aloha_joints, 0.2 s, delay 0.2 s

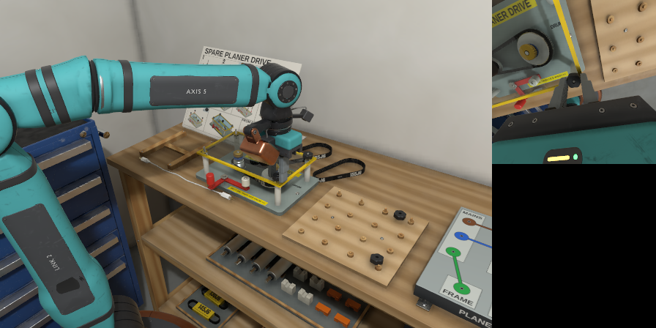R joints 35 -13 114 0 79 163, 434 -268 104, 0 0 -100, -31 -95 1, 25. Camera -297 -589 612, 75 42 -51, 46 -89 -5
[0.619, -0.227, 1.991, -0.005, 1.374, 2.838, 0.23]

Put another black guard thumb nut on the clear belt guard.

[0.619, -0.227, 1.992, -0.004, 1.374, 2.600, 0.36]
